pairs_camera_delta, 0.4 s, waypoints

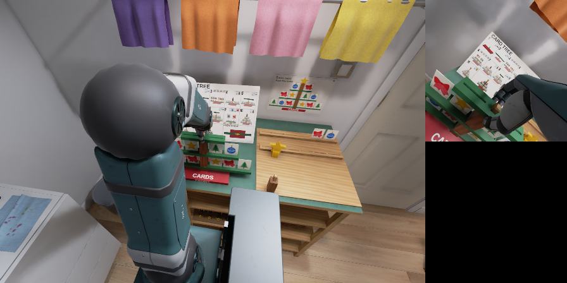R -38 -21 791, 0 67 74, 15 -74 66, 29, tips 14 25 124, 21 68 125, 4 69 125. Base. Head -80 47. Camera 1650, 0 -68 -73

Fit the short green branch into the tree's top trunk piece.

position x=+0 y=+1 z=+1 grip=+1 thumb thumb_x=+0 thumb_y=-2 thumb_z=+0 index index_x=+0 index_y=+2 index_z=+0 middle middle_x=+0 middle_y=+2 middle_z=+0
